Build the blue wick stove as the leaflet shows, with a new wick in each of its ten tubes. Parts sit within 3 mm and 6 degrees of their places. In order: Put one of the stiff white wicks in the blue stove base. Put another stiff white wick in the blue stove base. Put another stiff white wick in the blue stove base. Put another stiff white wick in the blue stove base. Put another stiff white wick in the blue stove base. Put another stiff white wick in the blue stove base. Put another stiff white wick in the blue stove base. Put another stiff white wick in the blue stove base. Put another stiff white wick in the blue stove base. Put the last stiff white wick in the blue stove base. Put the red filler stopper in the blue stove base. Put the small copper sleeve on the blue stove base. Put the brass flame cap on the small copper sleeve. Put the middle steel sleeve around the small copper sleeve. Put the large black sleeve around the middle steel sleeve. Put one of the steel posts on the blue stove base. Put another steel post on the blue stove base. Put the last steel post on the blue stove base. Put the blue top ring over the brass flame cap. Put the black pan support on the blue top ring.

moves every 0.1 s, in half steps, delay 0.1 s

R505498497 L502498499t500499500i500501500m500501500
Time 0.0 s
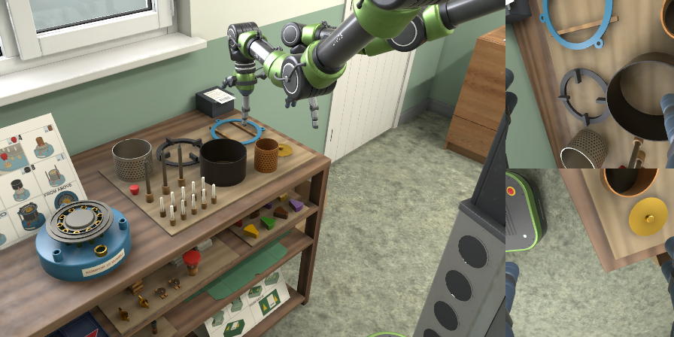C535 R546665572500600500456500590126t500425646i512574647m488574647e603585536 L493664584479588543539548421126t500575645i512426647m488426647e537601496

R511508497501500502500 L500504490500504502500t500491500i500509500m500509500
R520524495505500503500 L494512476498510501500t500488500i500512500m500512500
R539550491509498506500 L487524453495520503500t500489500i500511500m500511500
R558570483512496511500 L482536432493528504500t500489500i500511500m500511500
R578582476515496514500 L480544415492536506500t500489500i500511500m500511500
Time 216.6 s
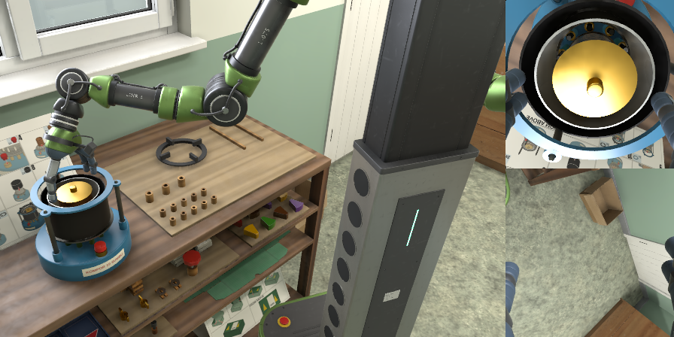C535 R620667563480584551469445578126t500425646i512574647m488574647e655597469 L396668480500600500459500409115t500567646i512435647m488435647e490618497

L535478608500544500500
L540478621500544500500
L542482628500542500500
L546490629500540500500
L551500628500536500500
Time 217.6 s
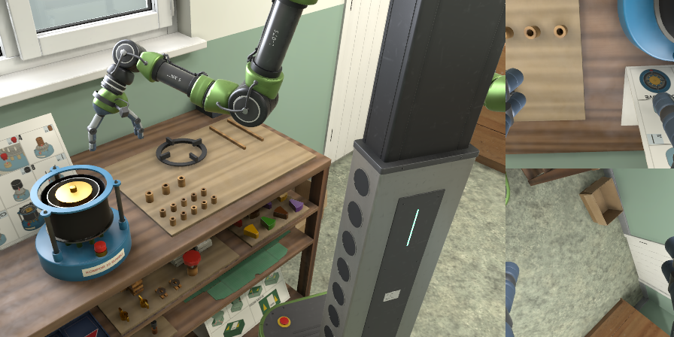C535 R620667563480584551469445578126t500425646i512574647m488574647e656597469 L413666528500600500418500443117t500567646i512434647m488434647e507623506

L561556612502520500500
L559558610502522500500
L558560607502524500500
L558562607500526500500
L555562609500528498500
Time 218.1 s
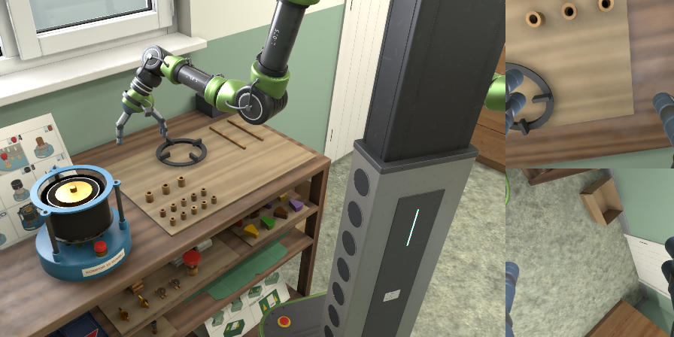C535 R620667563480584551469445578126t500425646i512574647m488574647e656597469 L425678552500600500410500456117t500567646i512434647m488434647e511624509

L555564609502528499500
L554566606502528500500
L554566606502530500500
L554566604502530500500
L553564602502530499500
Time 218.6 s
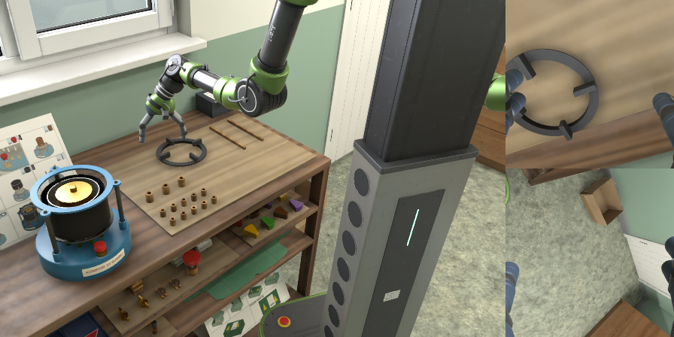C535 R620667563480584551469445578126t500425646i512574647m488574647e656597469 L438694578500600499402500478117t500567646i512434647m488434647e510622518

L551562595502528500500
L539552576502524500500
L528540552500516500500
L516524527
hold
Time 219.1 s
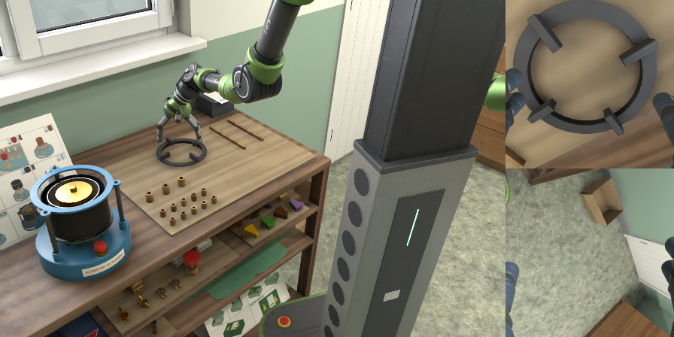C535 R620667564480584551469445578126t500425646i512574647m488574647e656597469 L446705594500600500400500494117t500567646i512434647m488434647e508619527

L501502502502502500500
hold
L500498498
hold
L500504498t500496500i500504500m500505500
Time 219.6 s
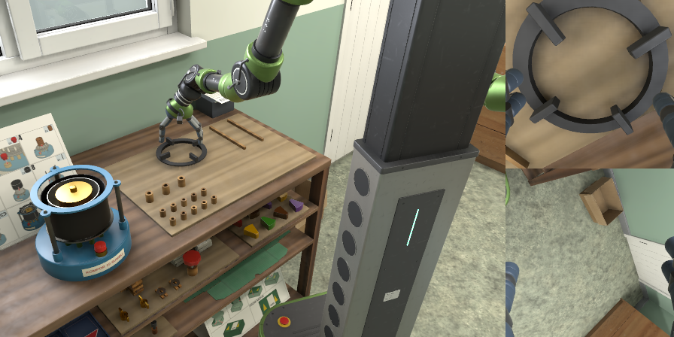C535 R620667563480584551469445578126t500425646i512574647m488574647e656597469 L446706596500600500400500496117t500567646i512434647m488434647e507618529

L500514498
L500528498t500496500i500504500m500505500
L500538498t500496500i500504500m500505500
L500546498t500496500i500504500m500504500
L500544500t500496500i500504500
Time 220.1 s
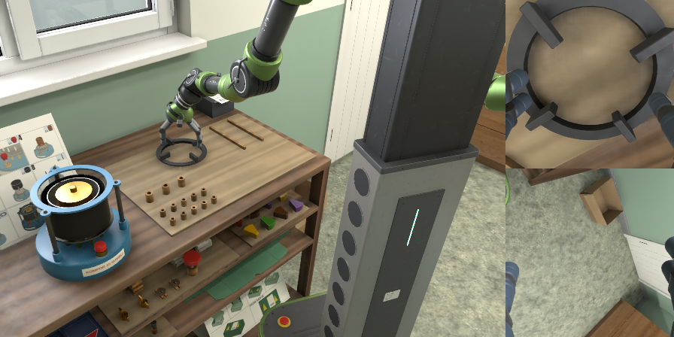C535 R620667563480584551469445578126t500425646i512574647m488574647e656597469 L446711595500600500400500496105t500562646i512440647m488441647e505617532

L500536500i500502500m500502500
Lt500490501i500507501m500509501
L502508499t500497500i500502500m500503500
Lt500491500i500507500m500507500
Lt500504499i500498499m500496499
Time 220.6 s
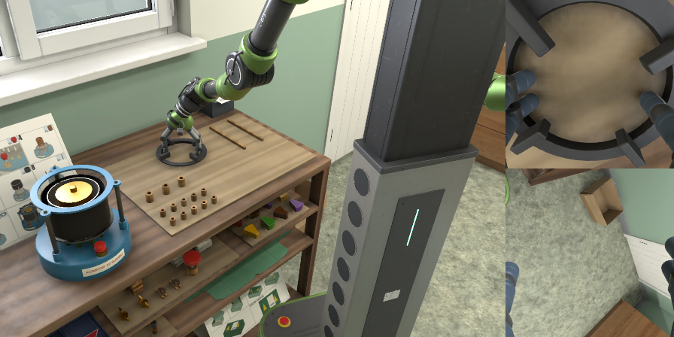C535 R620667564480584551469445578126t500425646i512574647m488574647e656597469 L446717596500600500400500496091t500554646i512445647m488447647e503614535

hold
L500498498m500495500
hold
L499498498
hold
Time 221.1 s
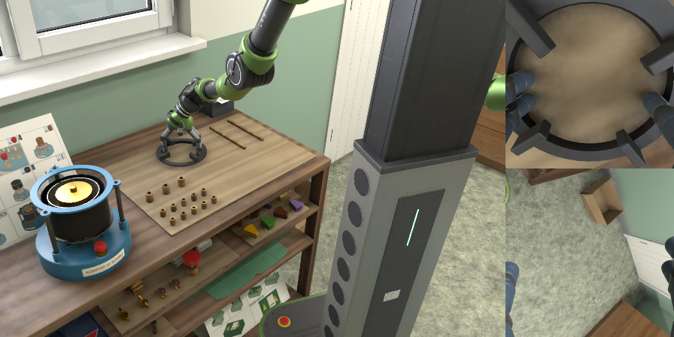C535 R620667564480584551469445578126t500425646i512574647m488574647e656597469 L446717595500600500400500496097t500557645i512444646m488443647e503615535

hold
hold
L500498498t500507500i500495500m500494500
Lt500502502i500498501m500497501
Lt500502502i500498501m500497501
Lt500503502i500498501m500497501
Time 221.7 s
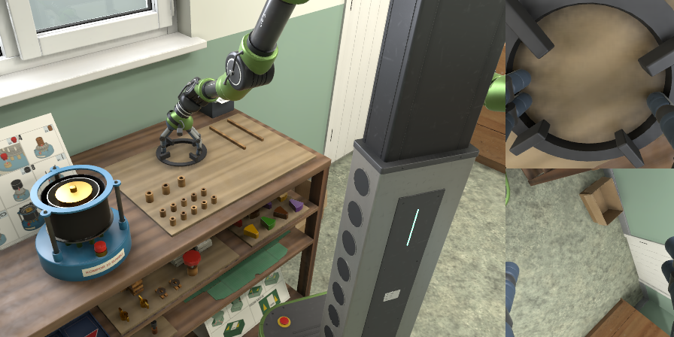C535 R620667564480584551469445578126t500425646i512574647m488574647e656597469 L446717595500600500400500496105t500561646i512441647m488439647e503615535

Lt500505500i500497500m500496500
Lt500507499i500496500m500495500
Lt500509498i500496500m500495499
Lt500509498i500496500m500494499
Lt500510497i500496500m500491498
Lt500513496i500495500m500489497
Lt500515495i500493499m500486496
Lt500518494i500490498m500484495
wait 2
L501484496500496500500t500516494i500488497m500490498
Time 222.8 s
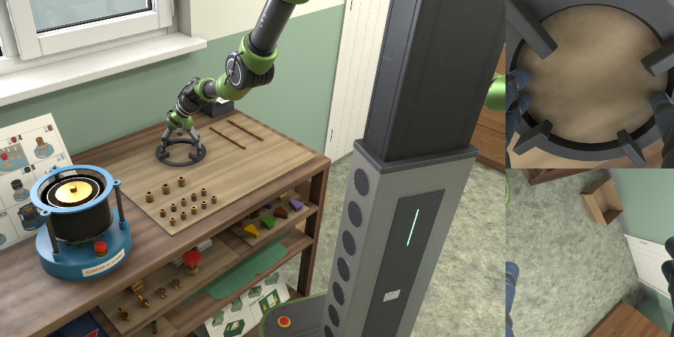C535 R620667563480584551469445578126t500425646i512574647m488574647e656597469 L446717595500600500400500496109t500565649i512439650m488439649e503615535

L498466491500490500500t500522490i500484495m500486496
L490440475502480500500i500484495m500484495
L483422452502470500500t500522490i500484495m500484495
L473408427500462500500
L465406409500458500500
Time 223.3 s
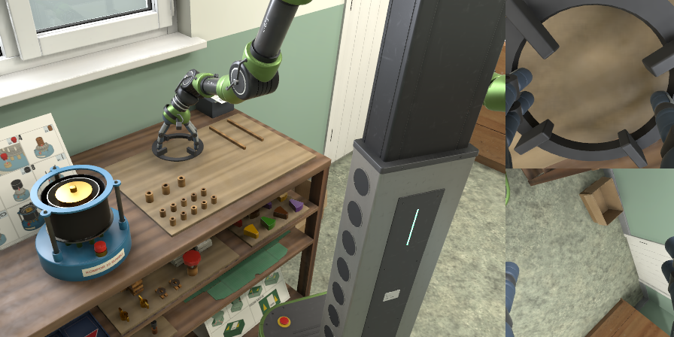C535 R620667564480584551469445578126t500425646i512574647m488574647e656597469 L444708591500600501401500484109t500567649i512441650m488441650e506618529

L460408397500458500500
L457414392500460500500
L455416390498462500500
L453418389498460500500
L451418389498460500500
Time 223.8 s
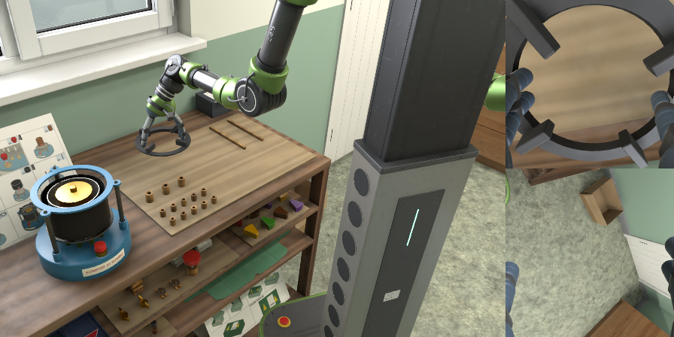C535 R620667563480584551469445578126t500425646i512574647m488574647e656597469 L435689569500600501410501456109t500567649i512441650m488441650e510623516

L451418391500460502500
L449418390500460502500
L449418390498458501500
L449420390498458500500
L447420390498458500500
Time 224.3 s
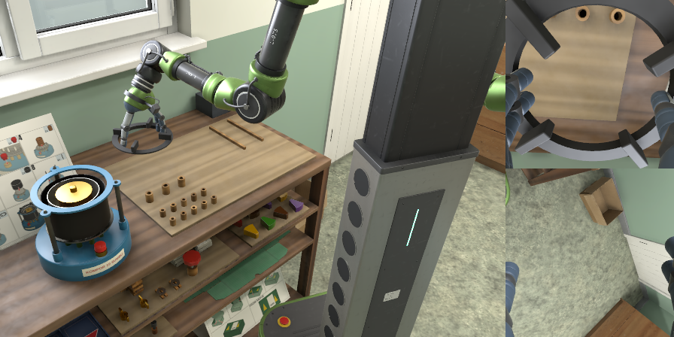C535 R620667563480584551469445578126t500425646i512574647m488574647e656597469 L424671544500600501430500429109t500567649i512441650m488441650e508623509

L446426388500458500500
L444432385500456500500
L443444381498456500500
L444454377498454500500
L445472373498454500500
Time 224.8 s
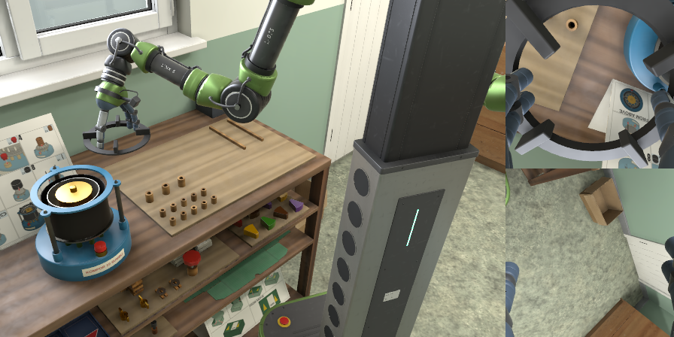C535 R620667563480584551469445578126t500425646i512574647m488574647e656597469 L413659522500600501453501412109t500567649i512441650m488441650e501622508

L448486370498454501500
L448504368498456501500
L452516369498456501500
L455524373500458502500
L457526382500462502500
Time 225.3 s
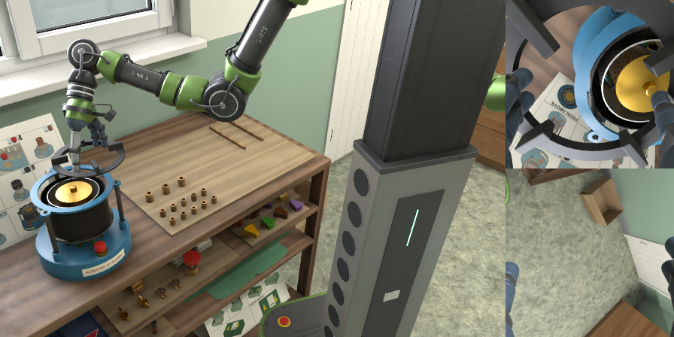C535 R620667563480584551469445578126t500425646i512574647m488574647e656597469 L402659494500600501484501401109t500567649i512441650m488441650e490618502

L468526405500470500500
L478522433498480500500
L490514465498488500500
hold
hold
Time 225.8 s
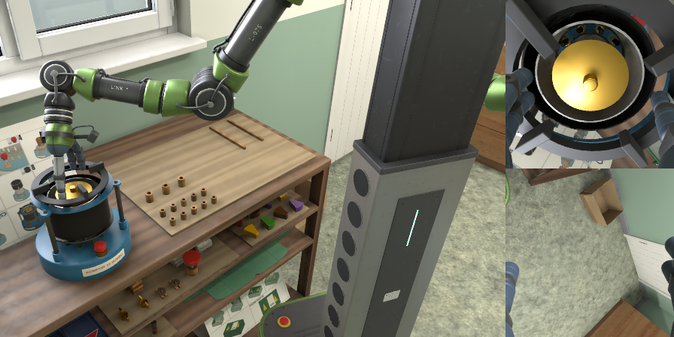C535 R620667563480584551469445578126t500425646i512574647m488574647e655597469 L396665478501600501502501400109t500567649i512441650m488441650e482614497

L502496500500500502500
hold
hold
L503500505
L504502509502502500500
L504504509
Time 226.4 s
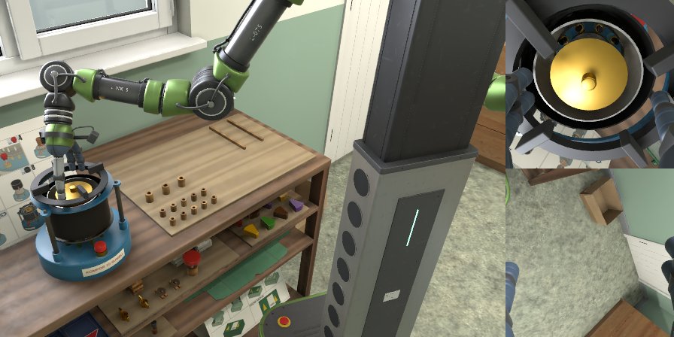C535 R620667563480584551469445578126t500425646i512574647m488574647e655597469 L396665478500600500503500400109t500567649i512441650m488441650e482614497

L503504505
L502504500
L502506500
L502506500
L502506500
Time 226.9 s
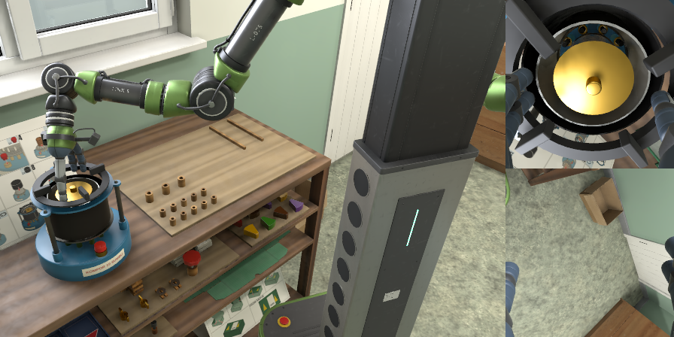C535 R620667563480584551469445578126t500425646i512574647m488574647e655597469 L396667479500600501502501400109t500567649i512441650m488441650e482614497

L502506500
L502506500
hold
hold
hold
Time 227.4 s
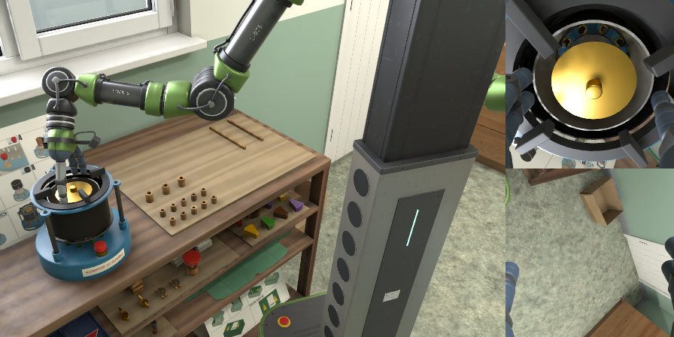C535 R620667563480584551469445578126t500425646i512574647m488574647e655597469 L396669479500600501502501400109t500567649i512441650m488441650e482614497

L502496499t500499497i500498497m500498497
Lt500496497i500501497m500502497
L500494498t500496497i500502497
L502492500t500493498i500500498m500501498
L502482500t500499500i500500499m500501500
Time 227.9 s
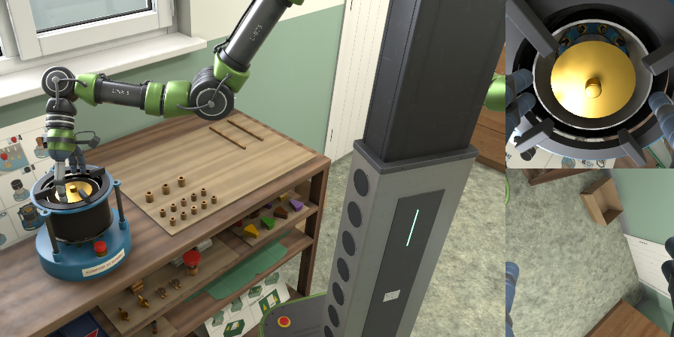C535 R620667563480584551469445578126t500425646i512574647m488574647e655597469 L396668479500600501502501400103t500562646i512443647m488443647e482614497

L504468501t500489502i500509501m500510501
L504458499t500499500i500501500m500501500
L508454494500502500500t500490500i500507500m500506500
L517452482500506500500t500502498i500496499m500495499
L529450466500510500500t500502499
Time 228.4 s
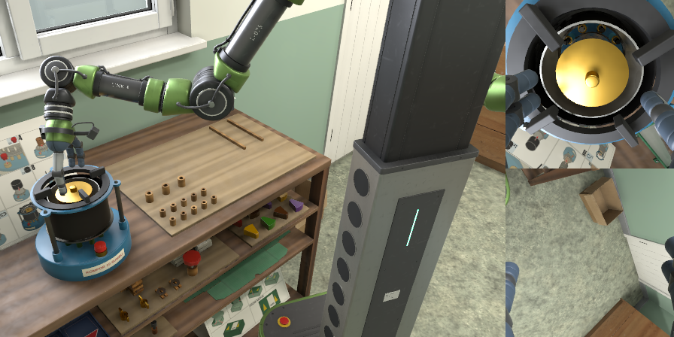C535 R620667563480584551469445578126t500425646i512574647m488574647e655597469 L396661478500600501501501400090t500554647i512447647m488448647e482614497

L544442449498512500500
L560440434498512500500i500498500
L575448424498506500500
L584460420498500500500
L586472420498494500500
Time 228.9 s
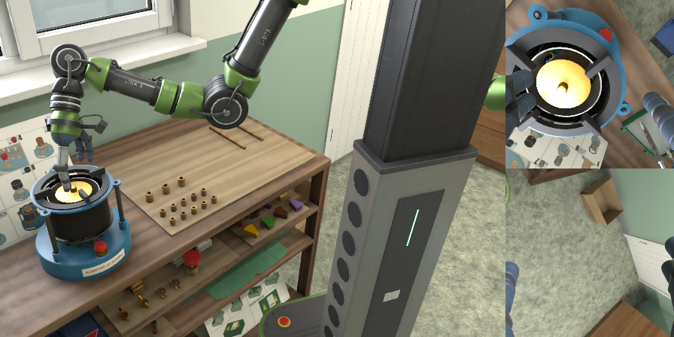C535 R620667563480584551469445578126t500425646i512574647m488574647e655597469 L407650466500600501494501400098t500558646i512443647m488443646e489618493

L582478428498490500500
L566484440500490500500
L550488457500490500500
L529494476
hold
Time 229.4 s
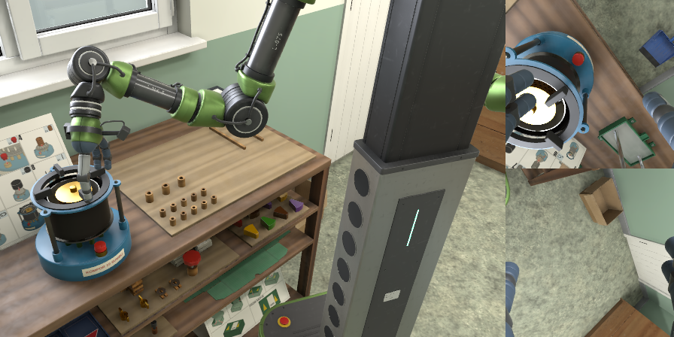C535 R620667563480584551469445578126t500425646i512574647m488574647e656597469 L421646453499600500501500400098t500558646i512443647m488443646e499621490

hold
L502498500
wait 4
L503498503
hold
hold
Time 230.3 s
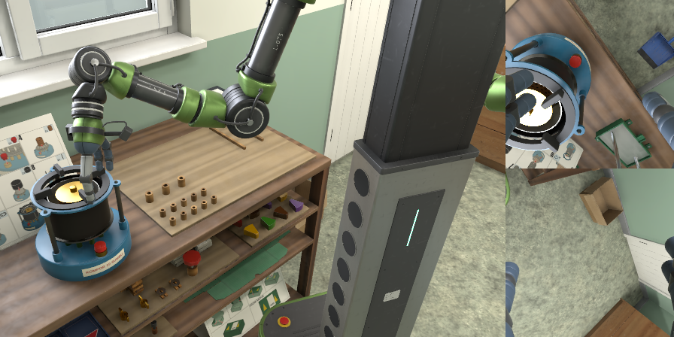C535 R620667563480584551469445578126t500425646i512574647m488574647e656597469 L422646452500600500501500400098t500558646i512443647m488443646e500622490

hold
hold
hold
hold
hold
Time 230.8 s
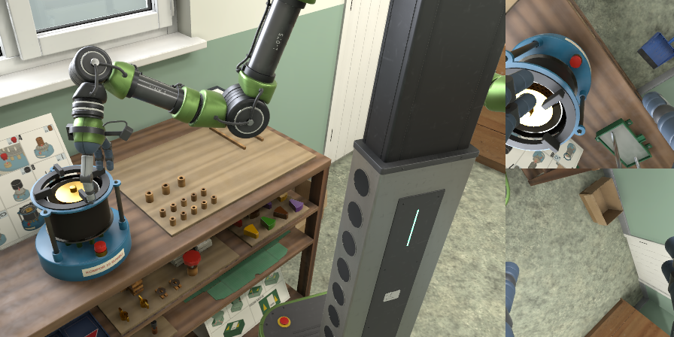C535 R620667563480584551469445578126t500425646i512574647m488574647e656597469 L422646452500600500501500400098t500558646i512443647m488443646e500622490

hold
hold
hold
hold
hold
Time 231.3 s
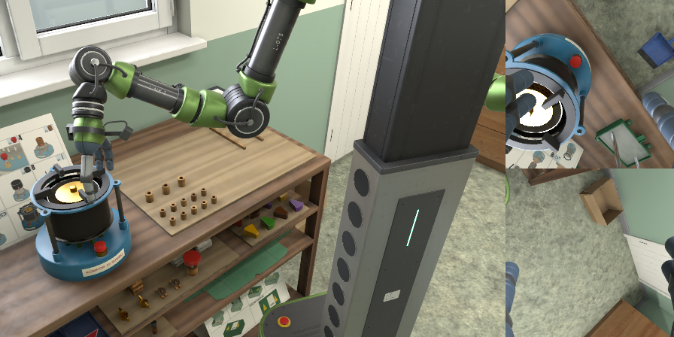C535 R620667563480584551469445578126t500425646i512574647m488574647e656597469 L422646452500600500501500400098t500558646i512443647m488443646e500622490

done
